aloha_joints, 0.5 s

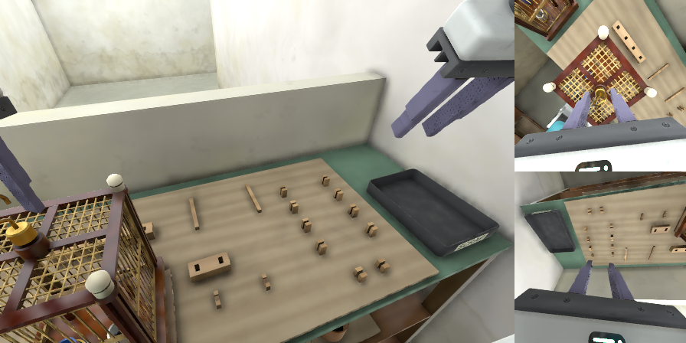R joints 133 82 -80 129 101 -115 64, 343 -385 428, 47 -16 -87, 34 94 0, 39. L joints 117 33 -94 89 112 -101 -72, 469 162 356, 0 0 -100, 79 -62 0, 48. Torso joints 405. Base. Head -25 37. Camera 149 -37 588, 72 -34 -60, -42 -91 0
[2.042, 0.584, -1.649, 1.546, 1.958, -1.762, -1.255, 0.37, 2.321, 1.439, -1.397, 2.247, 1.759, -2.001, 1.120, 0.30, 0.405, 0.000, 0.000, 0.000, -0.434, 0.647]

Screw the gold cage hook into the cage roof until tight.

[2.128, 0.572, -1.776, 1.543, 2.030, -1.694, -0.259, 0.37, 2.320, 1.440, -1.398, 2.249, 1.758, -1.999, 1.120, 0.30, 0.406, 0.000, 0.000, 0.000, -0.434, 0.647]
